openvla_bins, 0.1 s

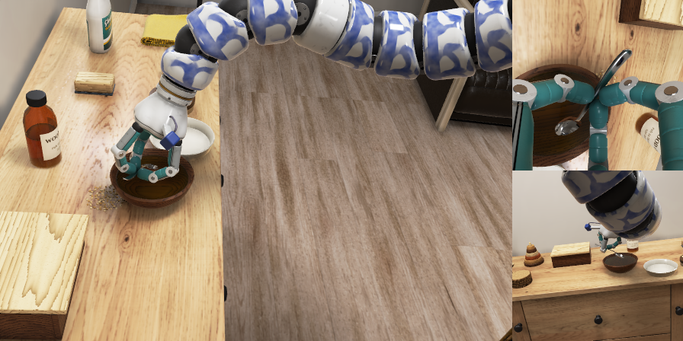R -204 5 886, -48 81 33, -85 -52 3, 6, tips 0 -12 132, 8 6 131, -9 6 131. Camera 688, 13 -76 -64

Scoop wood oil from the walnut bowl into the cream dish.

129 134 129 129 128 127 5 128 128 128 128 128 128 128 128 128
